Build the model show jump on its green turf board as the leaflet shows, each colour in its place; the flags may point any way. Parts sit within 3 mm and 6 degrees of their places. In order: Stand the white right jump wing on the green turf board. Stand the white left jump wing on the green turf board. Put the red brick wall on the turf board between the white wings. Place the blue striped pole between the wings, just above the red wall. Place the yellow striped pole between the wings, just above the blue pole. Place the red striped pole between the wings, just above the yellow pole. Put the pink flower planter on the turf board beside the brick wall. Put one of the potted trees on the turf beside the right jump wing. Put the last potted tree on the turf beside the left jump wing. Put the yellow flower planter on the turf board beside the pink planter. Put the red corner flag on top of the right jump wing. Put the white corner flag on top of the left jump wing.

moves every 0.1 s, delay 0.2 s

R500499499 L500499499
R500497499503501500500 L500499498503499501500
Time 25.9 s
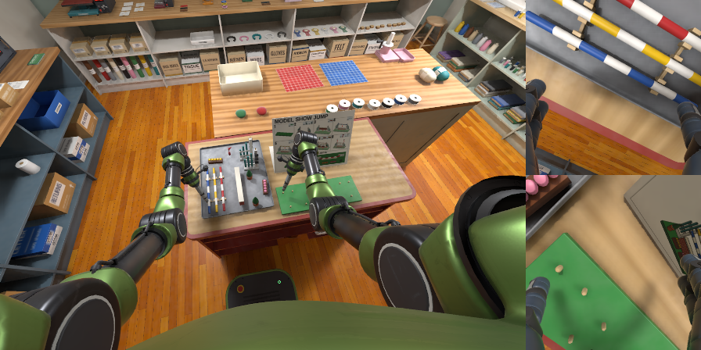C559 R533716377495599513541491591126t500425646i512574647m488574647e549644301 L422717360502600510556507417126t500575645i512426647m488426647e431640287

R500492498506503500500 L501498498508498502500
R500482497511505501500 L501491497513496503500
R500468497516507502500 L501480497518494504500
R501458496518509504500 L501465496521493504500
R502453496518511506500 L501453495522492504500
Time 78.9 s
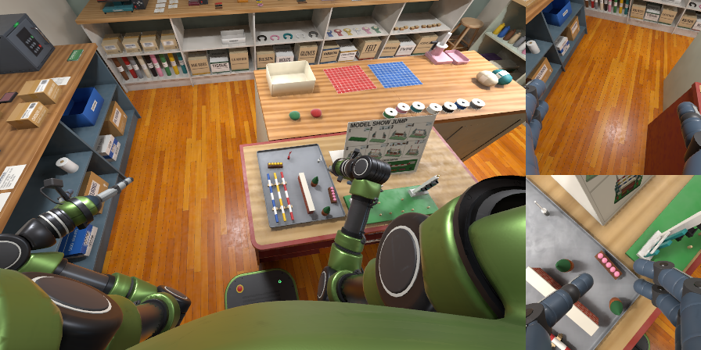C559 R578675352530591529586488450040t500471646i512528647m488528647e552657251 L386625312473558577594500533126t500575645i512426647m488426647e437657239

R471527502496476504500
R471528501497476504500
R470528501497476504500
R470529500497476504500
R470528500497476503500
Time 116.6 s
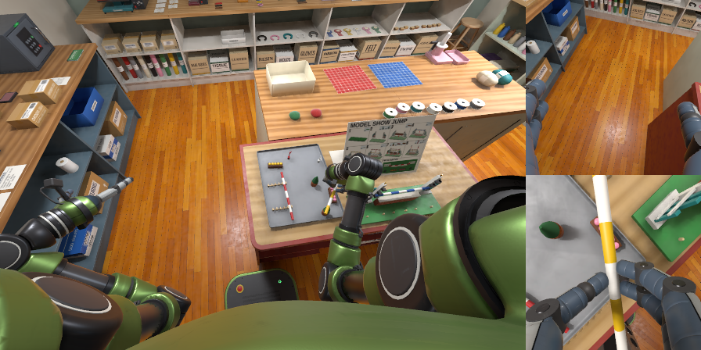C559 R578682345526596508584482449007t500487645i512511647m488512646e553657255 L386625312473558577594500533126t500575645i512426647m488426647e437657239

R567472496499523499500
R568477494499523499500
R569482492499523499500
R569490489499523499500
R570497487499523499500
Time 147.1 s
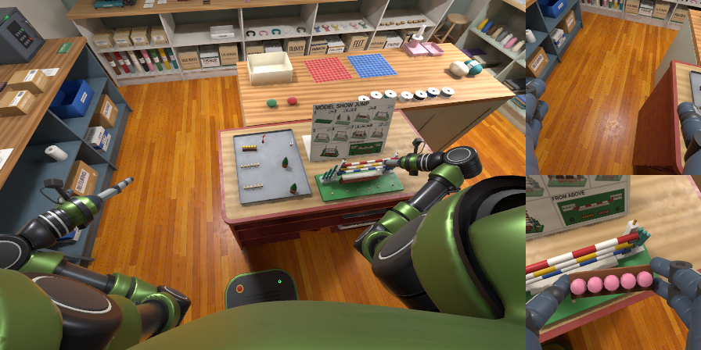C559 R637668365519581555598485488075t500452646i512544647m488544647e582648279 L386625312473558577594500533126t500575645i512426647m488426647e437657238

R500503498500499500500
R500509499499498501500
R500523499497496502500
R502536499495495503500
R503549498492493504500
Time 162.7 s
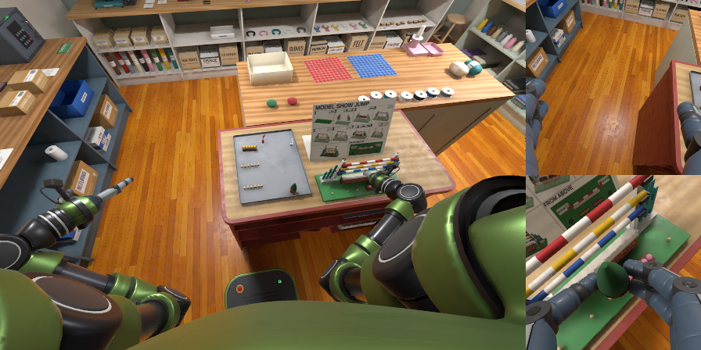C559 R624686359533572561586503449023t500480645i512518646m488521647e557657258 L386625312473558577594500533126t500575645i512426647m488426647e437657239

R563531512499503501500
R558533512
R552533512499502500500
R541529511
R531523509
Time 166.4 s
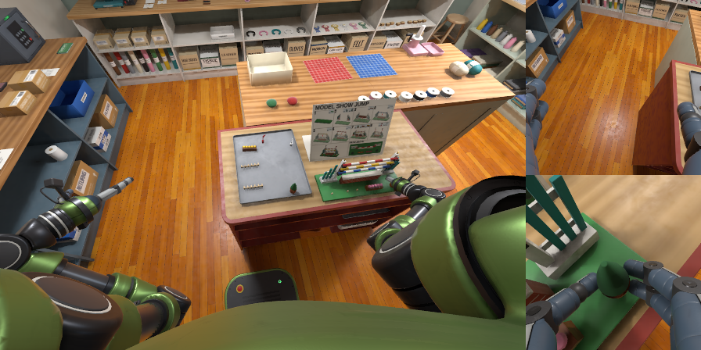C559 R663714368535574558583504445025t500478645i512519647m488522647e591645280 L386625312473558577594500533126t500575645i512426647m488426647e437657239

Rt500492500i500509500m500508500
Rt500490500i500511500m500508500
Rt500492500
hold
hold
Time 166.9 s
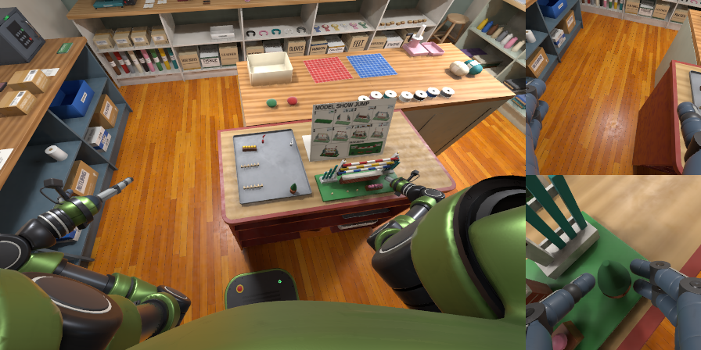C559 R662715368535574558583504445040t500471645i512527647m488529647e591645280 L386625312473558577594500533126t500575645i512426647m488426647e436657238

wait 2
R499495499
R499489499
R499481499
R499474499
R499465499
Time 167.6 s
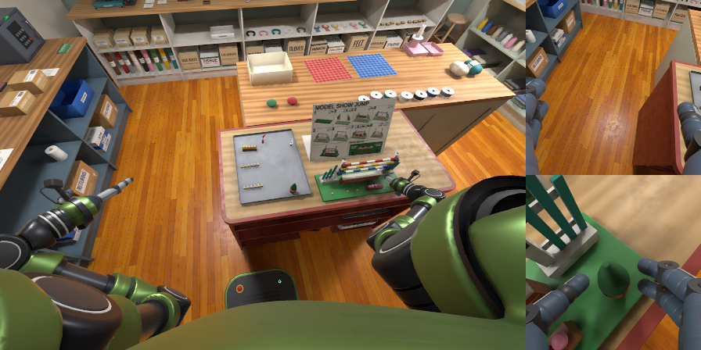C559 R662713368535574558583504445048t500467645i512532647m488532647e590645279 L386625312473558577594500533126t500575645i512426647m488426647e436657238

R500458499
R500459499
R499465499
R499477498
R500487499
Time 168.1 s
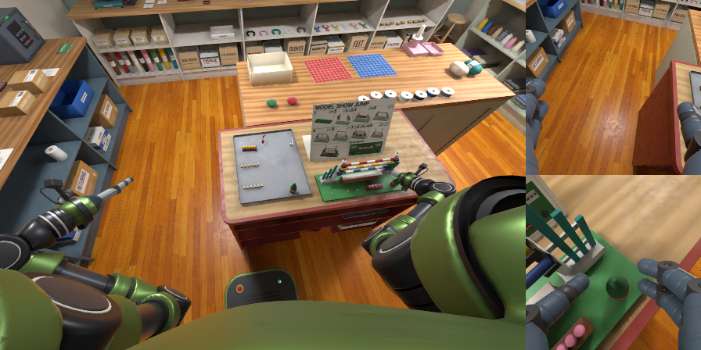C559 R662700368535574558583504445048t500467645i512532647m488532647e587647277 L386625312473558577594500533126t500575645i512426647m488426647e436657238

hold
R500498499
hold
hold
R499497499 L499497499
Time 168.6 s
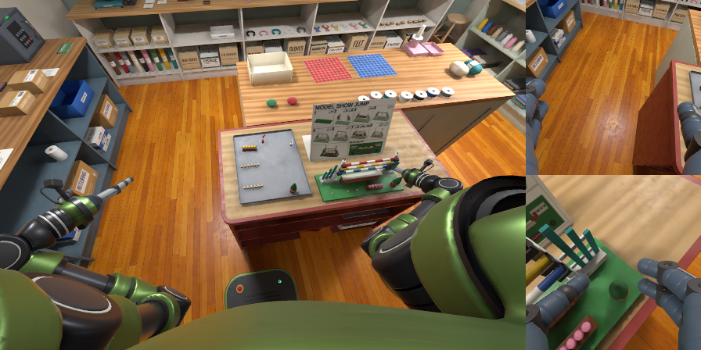C559 R662695368535574558583504445048t500467645i512532647m488532647e587647277 L386625312473558577594500533126t500575645i512426647m488426647e436657238

R499490499e500491500 L499491499e500491500
R499481499e500482500 L499482499e500482500
R500472499e500474500 L499473499e500474500
R500469499e500472500 L499470498e499472501
R500471499e500472500 L499472498e500472500
R499478499e500477500 L500479498e502477499
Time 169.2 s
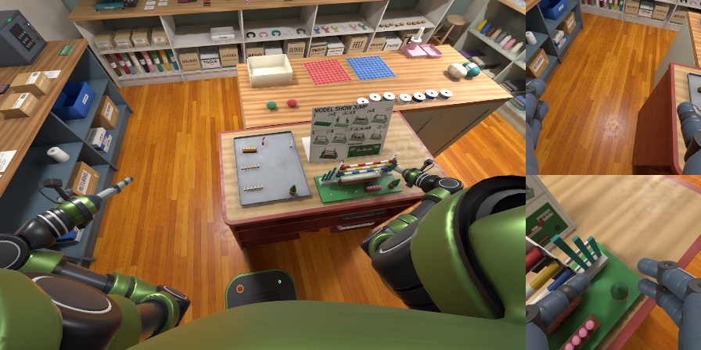C559 R662694368535574558583504445048t500467645i512532647m488532647e587647277 L386624312473558577594500533126t500575645i512426647m488426647e436657239

Le503486499
R499495499
L499499499
hold
hold
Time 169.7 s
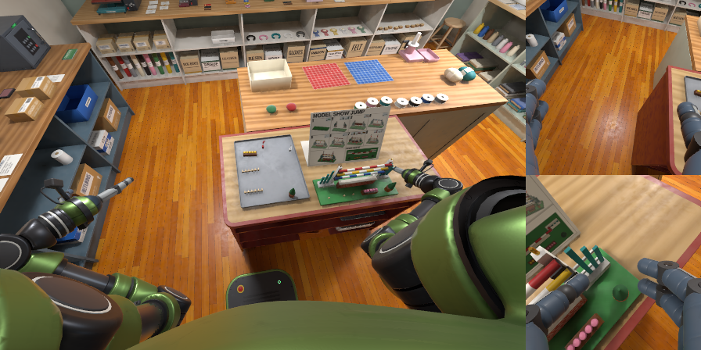C559 R662695368535574558583504445048t500467645i512532647m488532647e587647277 L386625312473558577594500533126t500575645i512426647m488426647e437657238

hold
R495495498501499499500
R489492497
R474492495502498498500
R460494493504497497500
R445498490506494494500
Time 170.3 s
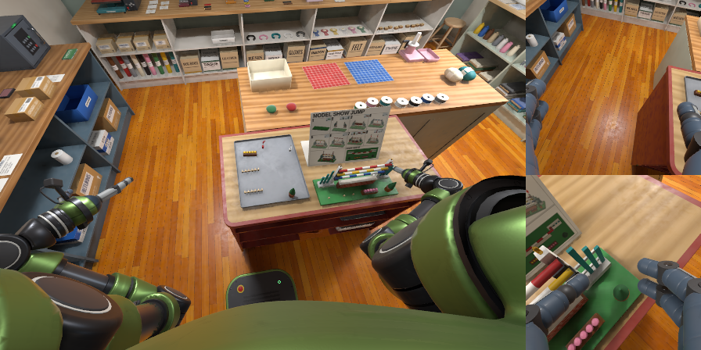C559 R660694368535573559584504445048t500467645i512532647m488532647e584649275 L386625312473558577594500533126t500575645i512426647m488426647e436657238

R437501489507492493500
R432504488508489492500
R431506488507488493500
R431508489505487495500
R432509489502487497500
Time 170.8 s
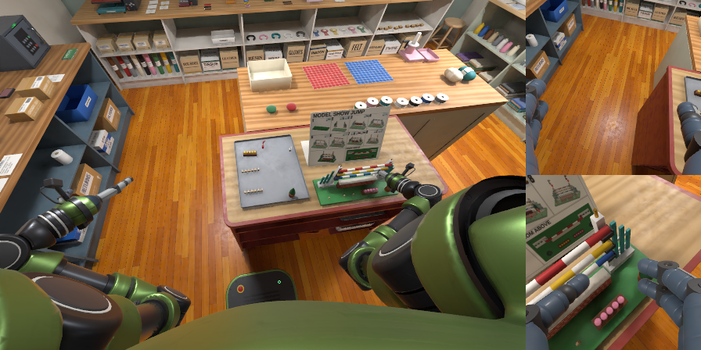C559 R641693365535566566588501452048t500467645i512532647m488532647e569655266 L386625312473558577594500533126t500575645i512426647m488426647e436657239

R432509490498486499500
R433509489495486501500
R433508490492486503500
R433508490490486504500
R432507493489488504500
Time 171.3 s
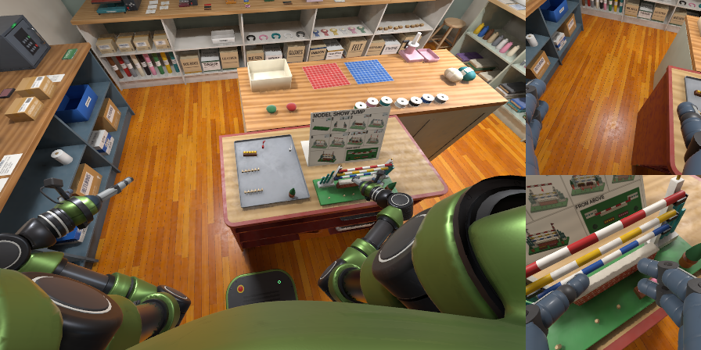C559 R613697361525564573595498469048t500467645i512532647m488532647e554657255 L386625312473558577594500533126t500575645i512426647m488426647e437657239

R432507495490490504500
R432507499492493503500
R432508500495495502500
R431510502497497501500
R431510502499498501500
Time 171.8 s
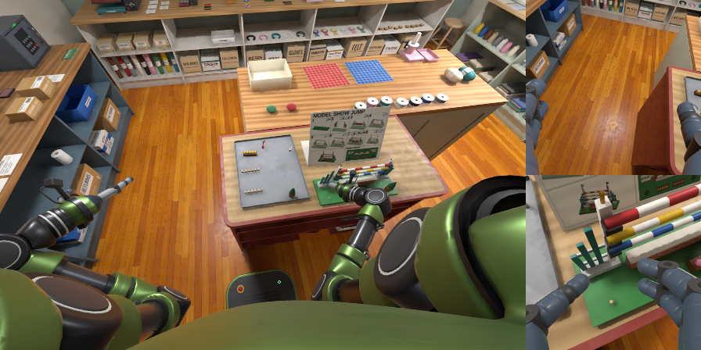C559 R585700358511574566599499484048t500467645i512532647m488532647e548657247 L386625312473558577594500533126t500575645i512426647m488426647e437657239

R431512502
R433513502500499501500
R437513502
R442513502
R452512501
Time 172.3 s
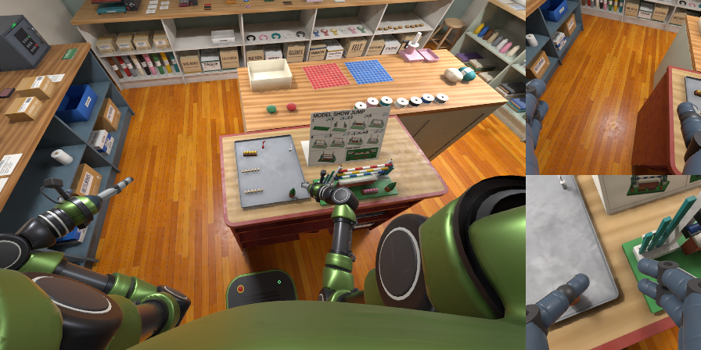C559 R557705359509576564599499487048t500467645i512532647m488532647e549656238 L386625312473558577594500533126t500575645i512426647m488426647e437657239

R463510501
R477506500
hold
hold
hold
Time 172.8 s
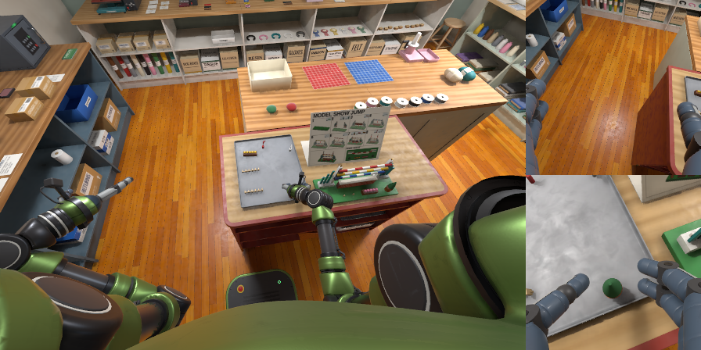C559 R537710360509577564599499487048t500467645i512532647m488532647e554655237 L386625312473558577594500533126t500575645i512426647m488426647e437657239

hold
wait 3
R502499499
hold
hold
hold
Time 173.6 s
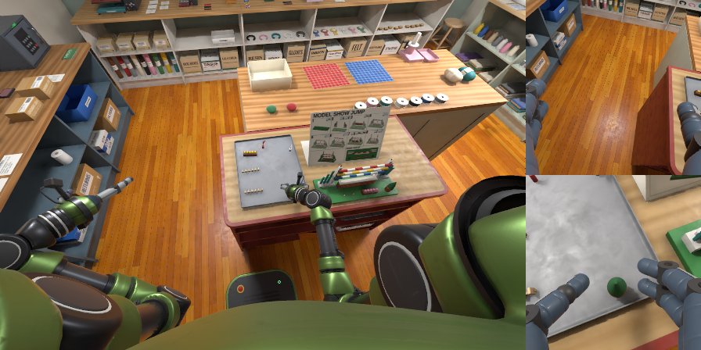C559 R537710360508576564599500488048t500467645i512532647m488532647e554655237 L386625312473558577594500533126t500575645i512426647m488426647e437657239

hold
R500513500
R500527501
R501539501
R501541500
R501536499
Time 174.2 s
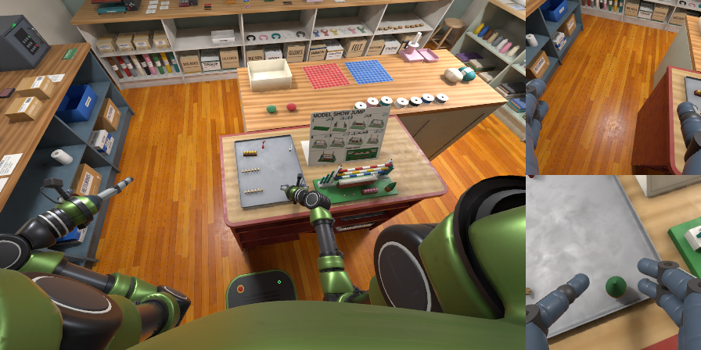C559 R537715360508576564599500488048t500467645i512532647m488532647e554656237 L386625312473558577594500533126t500575645i512426647m488426647e437657239

R501529498
R501521498
R500515499t500504500i500496500m500495500
R500509499t500505500i500495500m500494500
R500505499i500495500
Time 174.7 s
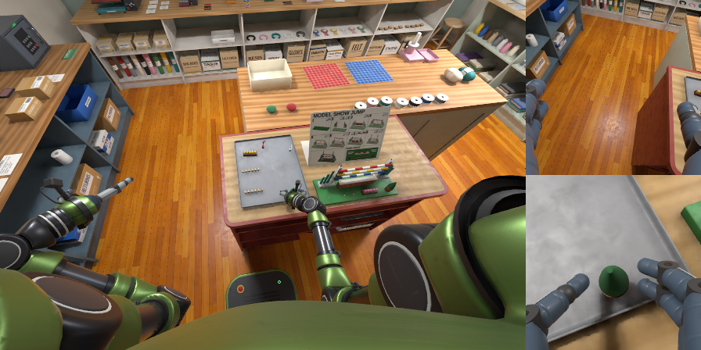C559 R537728360508576564599500488048t500467645i512532647m488532647e553656241 L386625312473558577594500533126t500575645i512426647m488426647e437657239

Rt500505500i500495500m500494500
R501501499t500505500i500495500m500494500
Rt500505500i500495500m500494500
Rt500505500i500495500m500494500
Rt500505500i500495500m500494500
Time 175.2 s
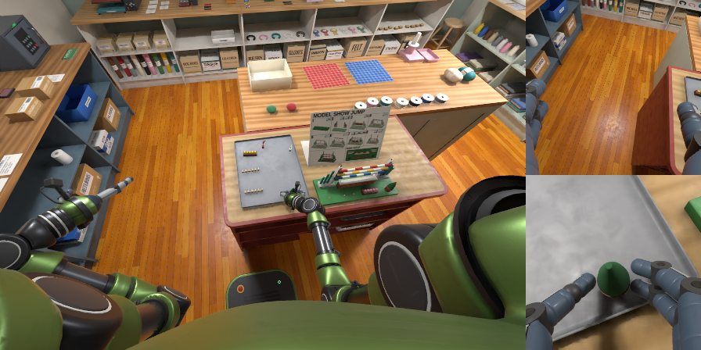C559 R537730360508576564599500488033t500474645i512525647m488523647e553656242 L386625312473558577594500533126t500575645i512426647m488426647e437657239

Rt500499500i500495500m500499499
Rt500499500i500495500
Ri500494500
Ri500494500
Rt500503499i500498499m500498500
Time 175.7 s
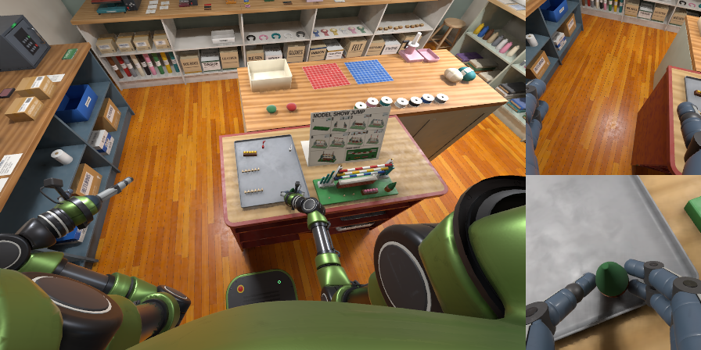C559 R537730360508576564599500488028t500475646i512519647m488521647e553656242 L386625312473558577594500533126t500575645i512426647m488426647e437657239

Rt500509498i500497498m500494499
Rt500514496i500494497m500491498
Rt500514496i500492497m500490497
Ri500491497m500488496
Rt500509497i500493498m500490497
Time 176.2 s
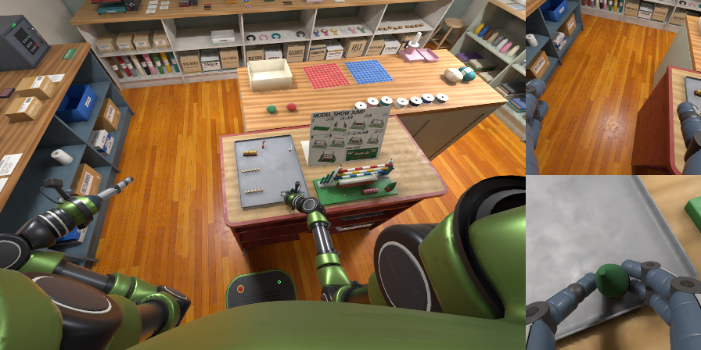C559 R537730360508576564599500488023t500478645i512516646m488521647e553656242 L386625312473558577594500533126t500575645i512426647m488426647e437657239

R500496499t500508497i500494498m500491497
R500493499
R500488499
R501483499
R501479499
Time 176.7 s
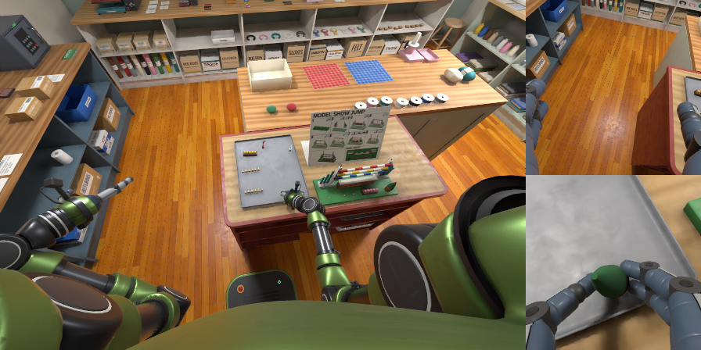C559 R537728360508576564599500488022t500478645i512515646m488520646e553656241 L386625312473558577594500533126t500575645i512426647m488426647e437657239

R501477500
R500482499
R500490499
hold
hold
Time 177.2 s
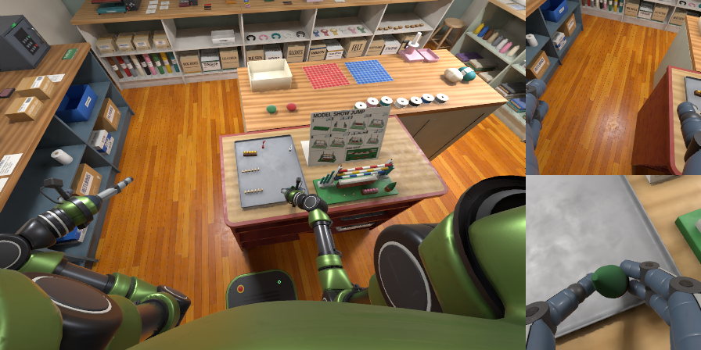C559 R537721360508576564599500488022t500478645i512515646m488520646e554656239 L386625312473558577594500533126t500575645i512426647m488426647e437657239

hold
R501493499
R505488499500499501500
R519487497500498502500
R537490495500497503500
R555492493499496504500
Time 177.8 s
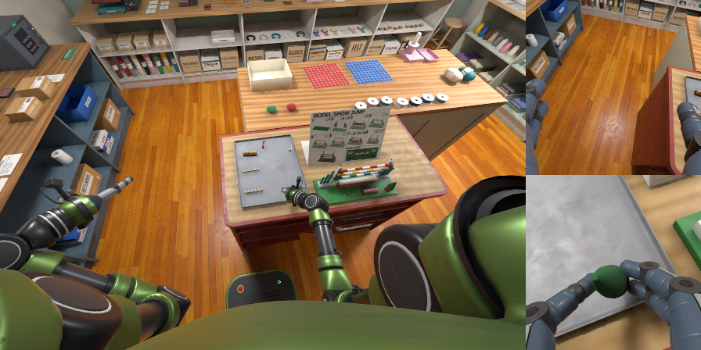C559 R538719360508577564599500488022t500478645i512515646m488520646e554656239 L386625312473558577594500533126t500575645i512426647m488426647e437657239

R567492491498496505500
R573493491497495505500t500508498m500490497
R574496490497495505500t500509497m500489496
R571502491496495504500t500511497i500493498m500488496
R565507492495496504500m500487496
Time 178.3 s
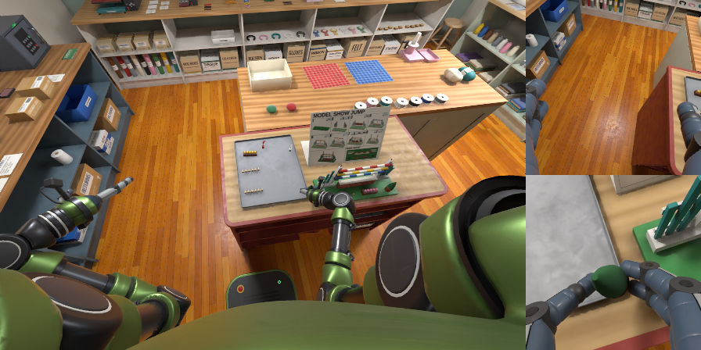C559 R563716358498578562600507495022t500478645i512515646m488520646e549656244 L386625312473558577594500533126t500575645i512426647m488426647e437657239

R554511494495497503500
R542511495496498502500
R526508497
hold
R504501499499500500500t500507498i500496499m500490497
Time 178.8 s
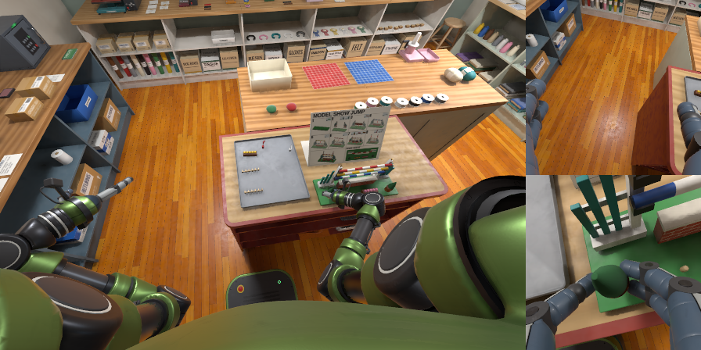C559 R584719355491581558599511499022t500478645i512515646m488520646e555657256 L386625312473558577594500533126t500575645i512426647m488426647e436657238

hold
hold
hold
R500504500
R500509500501499501500
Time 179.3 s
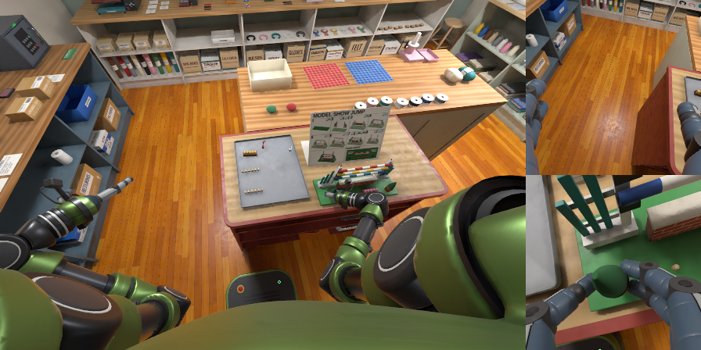C559 R585720355491581557599511499022t500478645i512515646m488520646e556657257 L386625312473558577594500533126t500575645i512426647m488426647e437657239

R500511500
R500511499
R500508499
R500507499
R500507499
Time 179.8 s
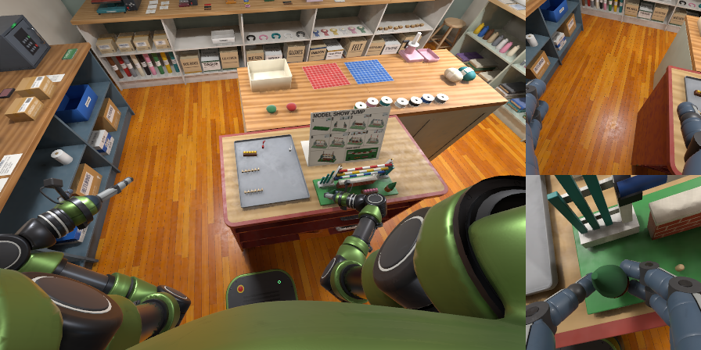C559 R585723355490581558599512500022t500478645i512515646m488520646e556657258 L386625312473558577594500533126t500575645i512426647m488426647e437657239

R500508499
R500508499t500508498m500490496
R501507499
R501505499
Rm500490497
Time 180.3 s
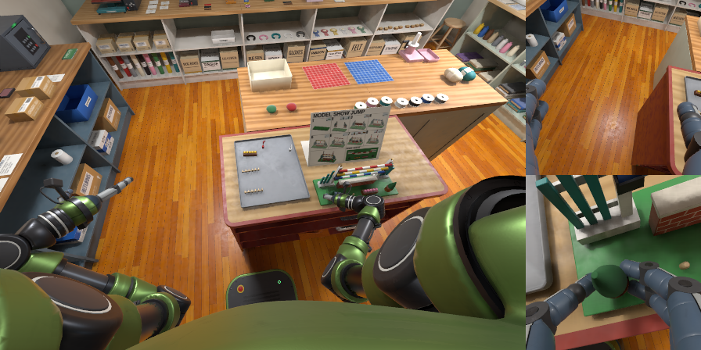C559 R585727355490581558599512500022t500478645i512515646m488520646e557657259 L386625312473558577594500533126t500575645i512426647m488426647e437657239

hold
Rt500510497i500495498m500489496
Rt500511497i500494498m500488496
Rm500487496
Rt500506499i500497499m500494498
Rt500499500i500501500m500501500
Rt500498500i500502500m500502500
Rt500497500i500503500m500503500
R500501499t500497500i500504500m500504500
Rt500492500i500513500m500508500
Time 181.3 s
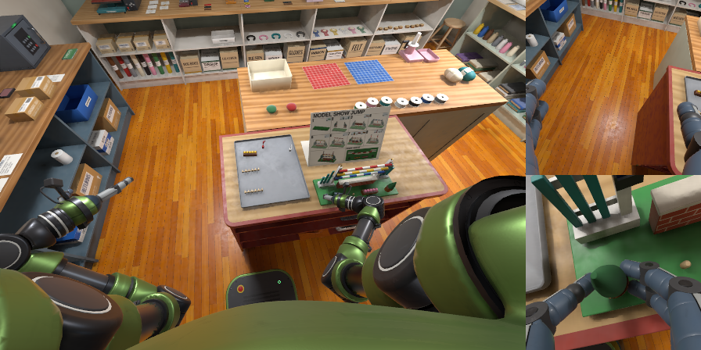C559 R585727356490581558599513500025t500476645i512515646m488521646e558657259 L386625312473558577594500533126t500575645i512426647m488426647e437657239

Rt500489500i500517500m500509500
Rt500492500i500513500
Rt500498500i500507500
hold
hold
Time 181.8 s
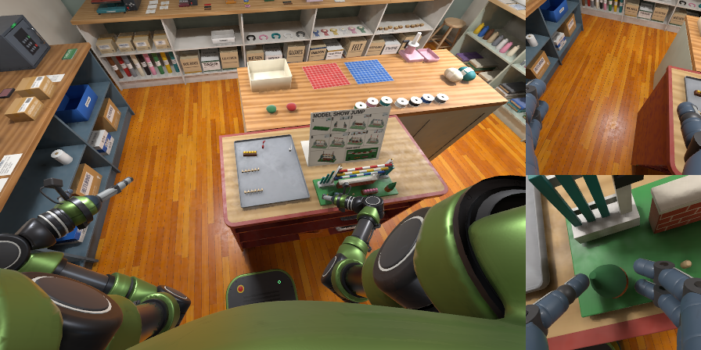C559 R585728355490581558599512500047t500466645i512530646m488530646e557657259 L386625312473558577594500533126t500575645i512426647m488426647e436657239

hold
R500495499
R500489499
R500480499
R500471499
R500458499
R500449499t500496500i500505500m500505500
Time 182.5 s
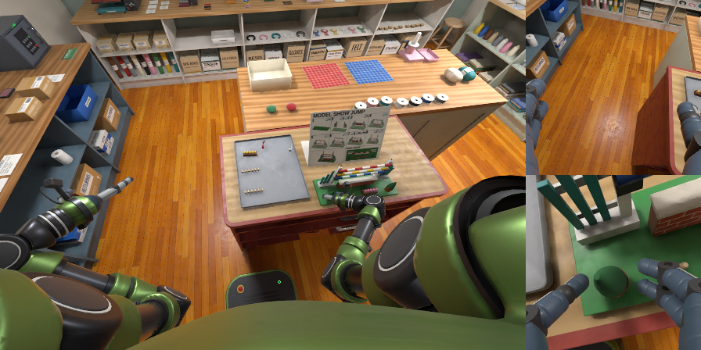C559 R585725355490581558599512500048t500467645i512532646m488531646e557657258 L386625312473558577594500533126t500575645i512426647m488426647e437657239

R497450500t500487500i500513500m500514500
R492459502500500499500t500479500i500521500m500521500
R480469506499499499500t500482500i500518500m500519500
R468474512499499498500m500512500
R453479519498499497500
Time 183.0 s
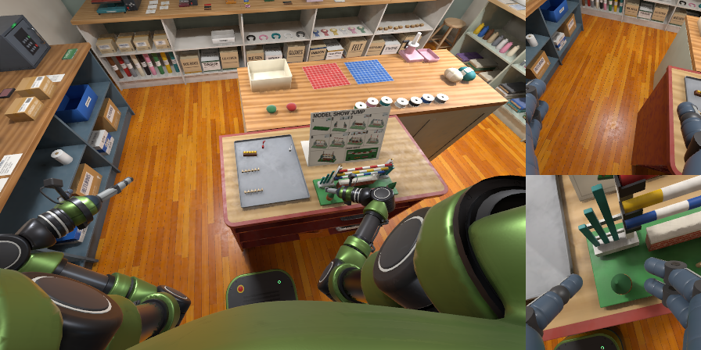C559 R584707356490581558599512500069t500456645i512542647m488542647e554657255 L386625312473558577594500533126t500575645i512426647m488426647e437657239

R444484524498499497500
R438490529498499497500
R438495533498499497500
R439501538498499497500
R442506541497498497500
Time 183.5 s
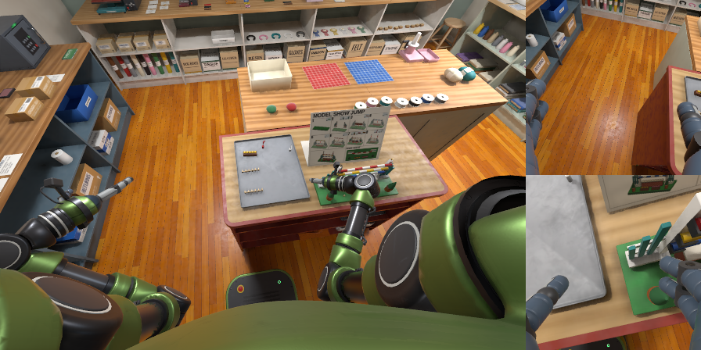C559 R566699363493583555600508500091t500445645i512554647m488554647e553657254 L386625312473558577594500533126t500575645i512426647m488426647e437657239

R443508544497498497500
R443508544496498497500
R442508543496499497500
R442509540496499497500
R444511536496499497500
